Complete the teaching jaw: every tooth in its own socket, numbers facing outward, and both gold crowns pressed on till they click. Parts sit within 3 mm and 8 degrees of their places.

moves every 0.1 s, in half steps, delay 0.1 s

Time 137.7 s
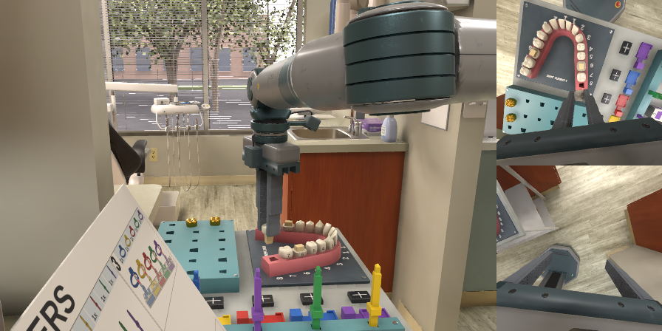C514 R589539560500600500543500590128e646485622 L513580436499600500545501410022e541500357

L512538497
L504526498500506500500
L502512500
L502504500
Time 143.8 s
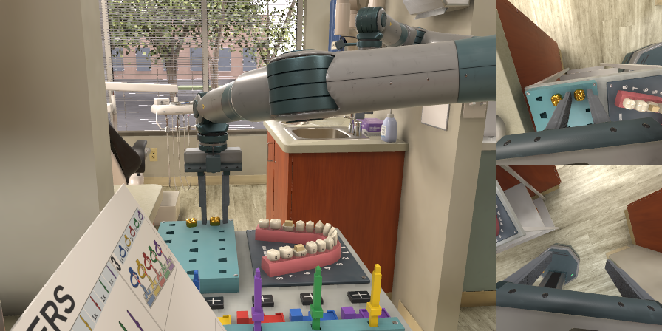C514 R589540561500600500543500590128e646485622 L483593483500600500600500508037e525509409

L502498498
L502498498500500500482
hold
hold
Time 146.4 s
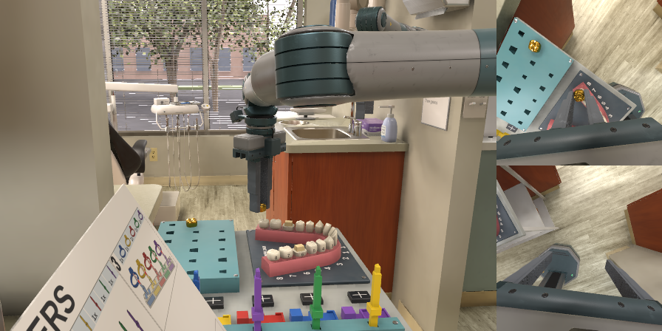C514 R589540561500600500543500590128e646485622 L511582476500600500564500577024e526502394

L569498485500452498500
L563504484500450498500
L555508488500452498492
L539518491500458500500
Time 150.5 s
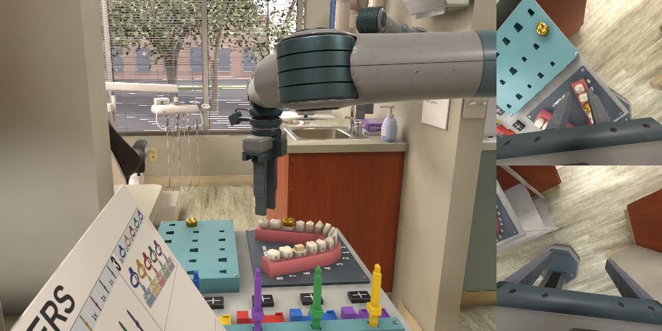C514 R589540561500600500543500590128e646485622 L510583475501600500552499586037e527503392

L381498514500550502500e490498557
L381498514500550504500
L379498516502550504500
L383500516502550504500
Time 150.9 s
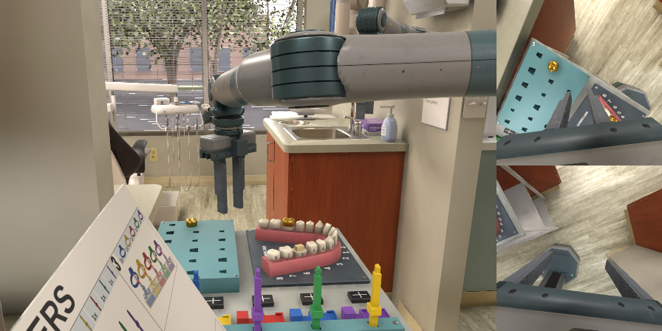C514 R589540561500600500543500590128e646485622 L490583478501600500574499567037e525503400

L395510513500550502500
L415522510500548504500
L441528506500542504500
L464528503500532504500
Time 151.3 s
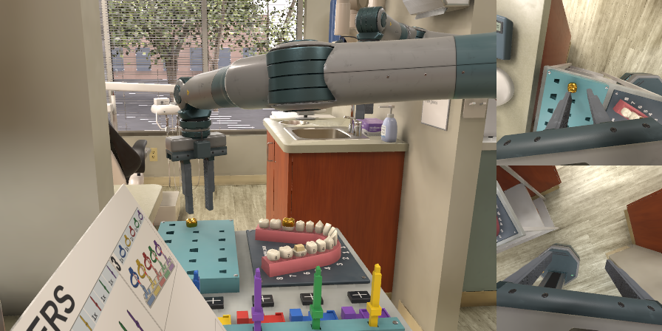C514 R589540561500600500543500590128e646485622 L473585480501600500590499544037e524505412

L484518501500520502500
L494508498
hold
hold
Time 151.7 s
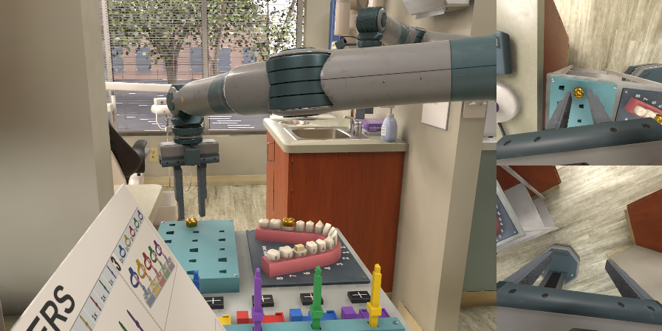C514 R589539561500600500543500590128e646485622 L470588481501600500594499533037e524508416

hold
L502506500500502502500
L502512500
L502520500
L502522498
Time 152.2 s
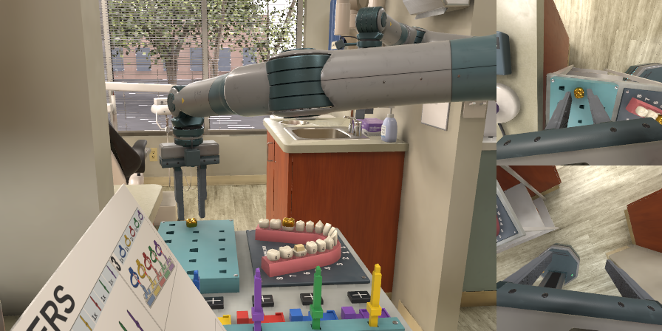C514 R589540561500600500543500590128e646485622 L470589481500600500595500532037e524508416

L502518498
L502512498
hold
hold
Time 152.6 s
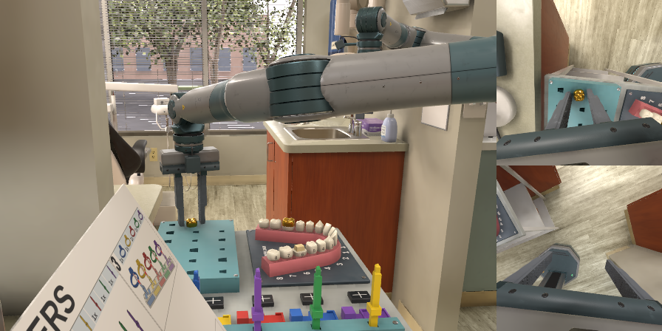C514 R589540561500600500543500590128e646485622 L470593481500600500595500532037e525510416

hold
L502498498500502500481
Le499496512
hold
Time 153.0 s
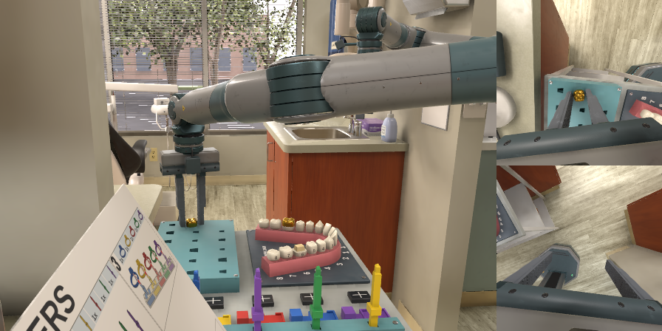C514 R589540561500600500543500590128e646485622 L470593481500600500595500532023e525511416

hold
L502498500
L502498500502500500493
hold
hold
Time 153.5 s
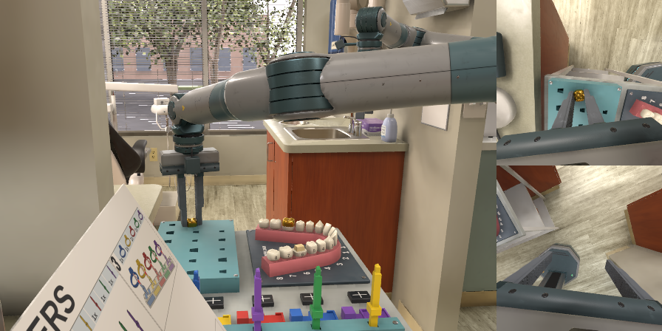C514 R589540561500600500543500590128e646485622 L470593481500600500595500531023e525510417

L502498498500500500504
hold
L502490498500500500509
L502478498
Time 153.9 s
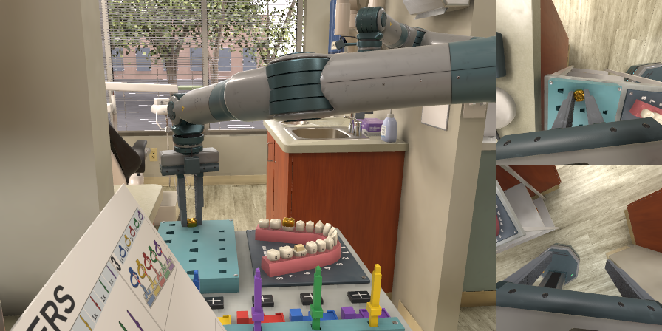C514 R589539561500600500543500590128e646485622 L470593481500600500595500531023e525510416

L504462498500502500500
L504452498500508500500
L511450493500518500507
L519456487500530500500
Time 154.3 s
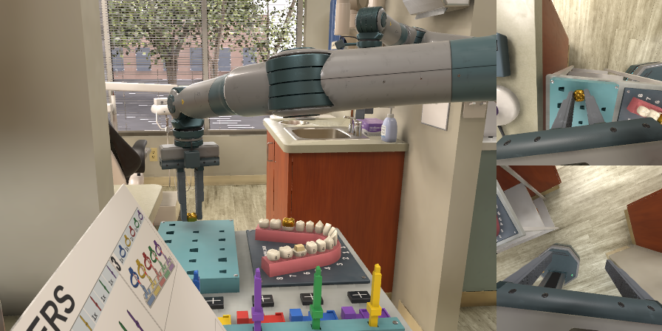C514 R589540561500600500543500590128e646485622 L470589481500600500595500530024e524507415

L536468474500538500500
L555480462500544500500
L569488453500546500500e505488422
L578494449500548498500e510490418
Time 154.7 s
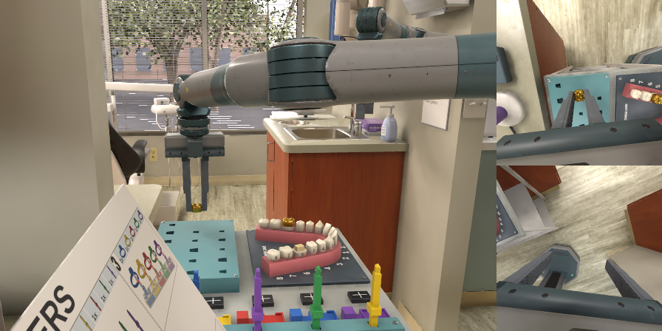C514 R589540561500600500543500590128e646485622 L474583477499600500599501511023e524504408

L580496447500550498500e511492423
L582498448500550498500e513494425
L582500448498548498500
L580500447498548498500
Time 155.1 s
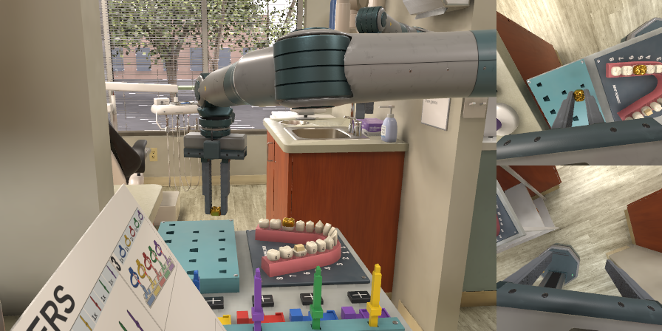C514 R589539560500600500543500590128e646485622 L487582469499600500598501482023e526502393

L580498447500548498500
L580498447500548498500
L580498445500548498500
L580498447500548498500
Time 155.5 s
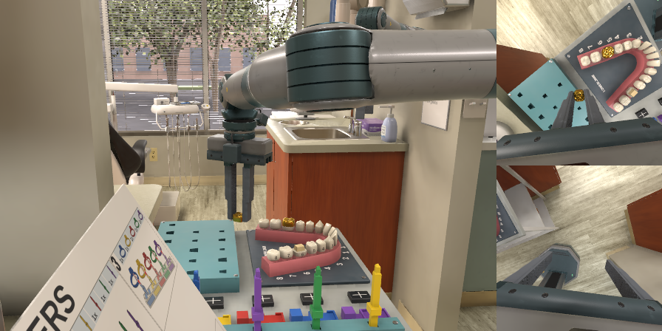C514 R589539561500600500543500590128e646485622 L500582460499600500590501456023e530502381

L580498447500548498500
L580498447500548498500e526498442
L580498447498548498500e526492444
L580498447498548500500
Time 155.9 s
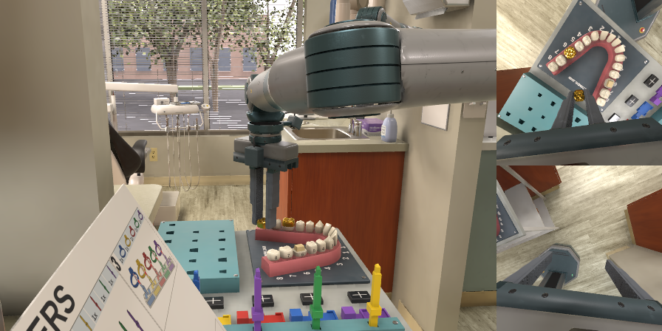C514 R589539560500600500543500590128e646485622 L513582451500600501574501433023e534502369

L573502453500548500500
L563506460500550498500
L546512469500544498492
L529520480500536498500
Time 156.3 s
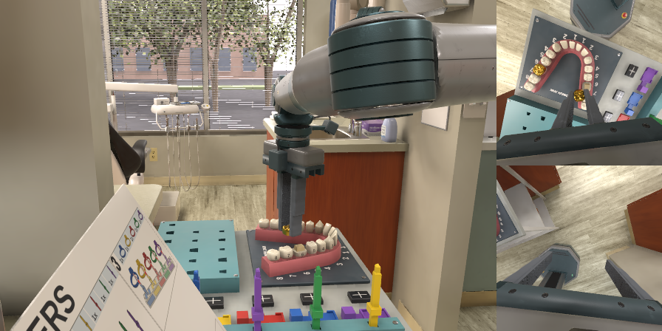C514 R589539560500600500543500590128e646485622 L525583443499600500552501415023e539502360

L517522489500524500504
L508518497
L504512500
L502504500
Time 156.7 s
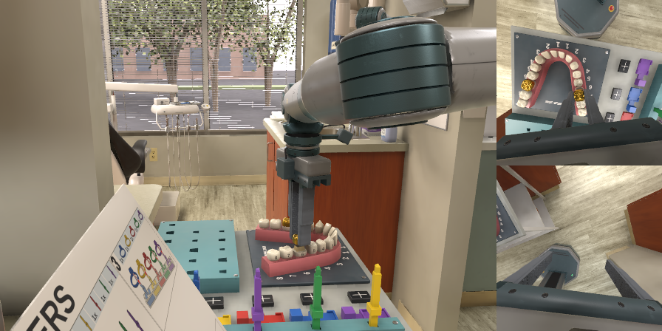C514 R589539560500600500543500590128e646485622 L528586441500600500537500407023e540503358

hold
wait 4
L502500500
L502502500
L502506500
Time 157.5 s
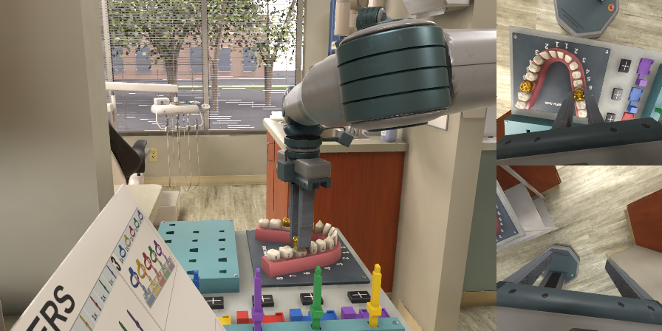C514 R589539560500600500543500590128e646485622 L528587441500600500537500407023e540504358

L502510500
L502512500
L504514498
L504514498
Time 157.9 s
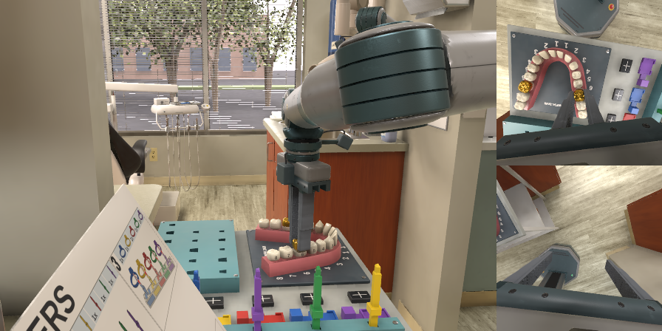C514 R589539560500600500543500590128e646485622 L528589441500600500537500407023e540504358

L504512500
hold
L504508500
hold
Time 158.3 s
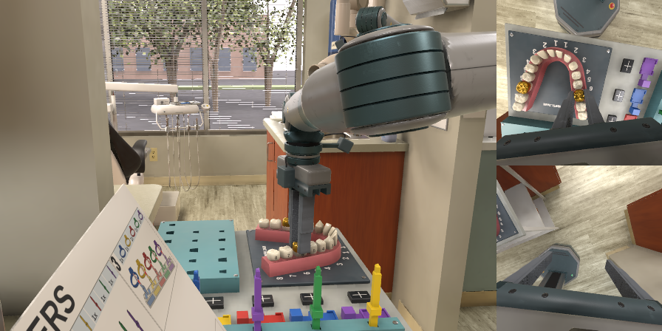C514 R589539560500600500543500590128e646485622 L528590441499600500537500407023e540505358

hold
L504504500
L504500500500500500514
hold
hold
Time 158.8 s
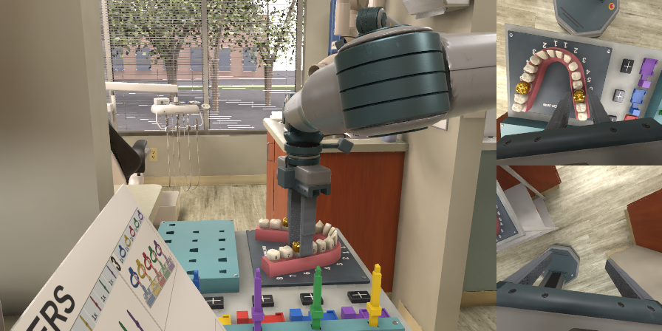C514 R589540560500600500543500590128e646485622 L528590441500600500537500407037e540505358

hold
L502494498
L502484500
L502470500
